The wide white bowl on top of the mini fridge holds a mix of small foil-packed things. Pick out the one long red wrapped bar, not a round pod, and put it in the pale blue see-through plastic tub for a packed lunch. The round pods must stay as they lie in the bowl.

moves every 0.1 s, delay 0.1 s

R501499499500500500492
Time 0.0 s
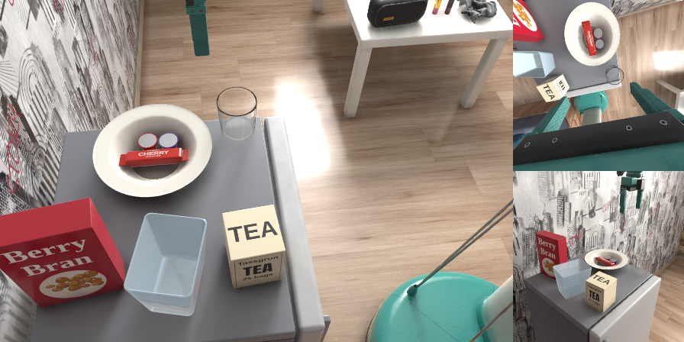C554 R479616400500600500489500599110e530558418

R495501499500500501500
R485506499500500502471
R475515500499500504500
R468525500497501508463
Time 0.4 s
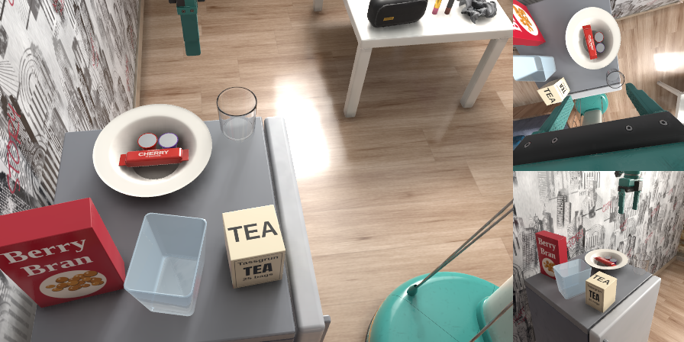C554 R474618400499600499489501599085e528558417

R474525500497501509500
R486519500498501508500
R493514499499501507500
R495513499499501506500
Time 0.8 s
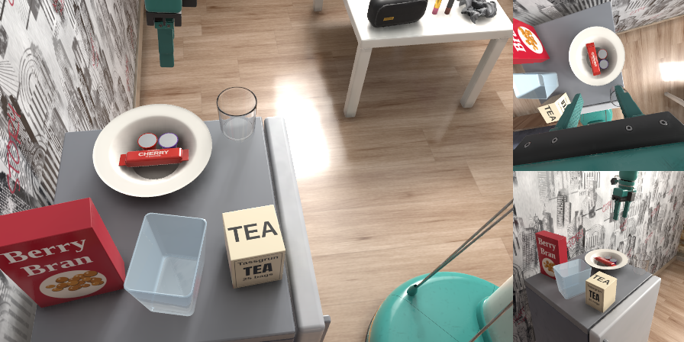C554 R464629401488599496491503600059e526564417

R495513499498500505500
R495513500498500505500
R494512498499500505482
R495507495499499505500
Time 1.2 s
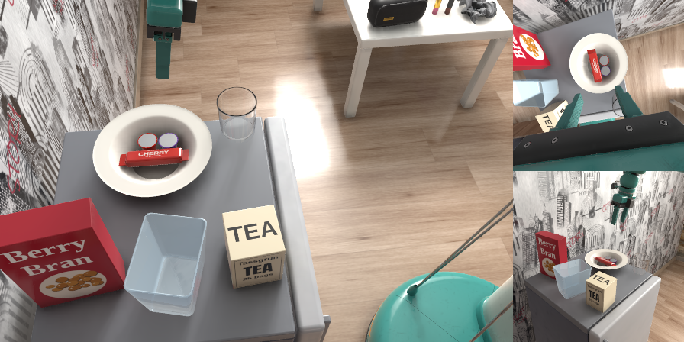C554 R461635401481598494490505599059e528568418

R498505495499499504500
R502508501499501503500e501577467
R505512504499503502500e501569463
R508518507498505501500e503559466
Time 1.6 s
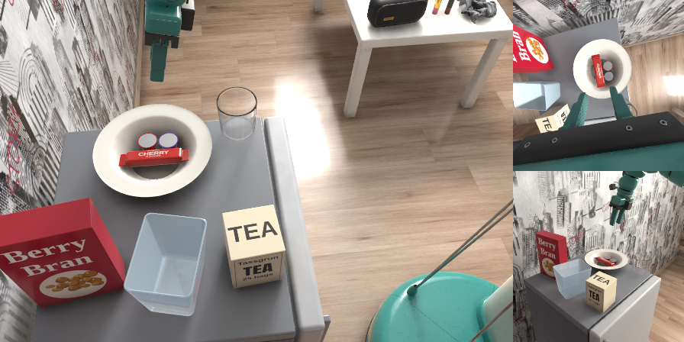C554 R459635398476597492486505599041e528584413

R510521509498505500500e505547471
R509520506498504500500e505534477
R506514501499502501500e503521484
R502508499500500502500e502513489
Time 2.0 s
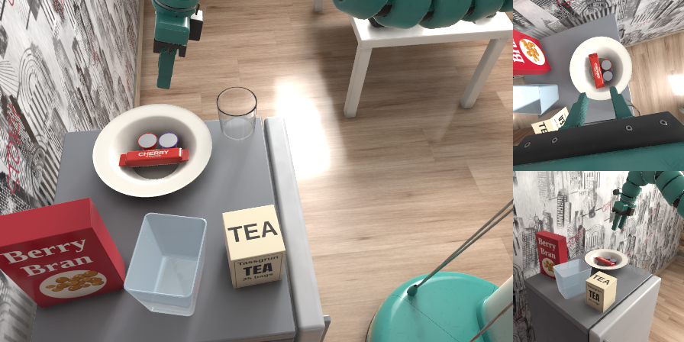C554 R461642401474596490491508599041e530598403

R502507499500500502500e502511491
R502507498500501502500e503510491
R501507498500501502500e502510492
R502508499499500503500e503513490
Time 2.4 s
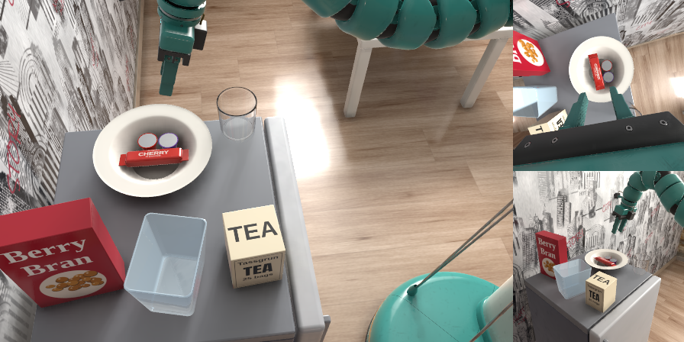C554 R462646400471595490491508599041e532602399

R504515498498500505500e508521481
R507525497497501507500e512531473
R508529497497501508500e513537472
R510534497498501507500e513540476
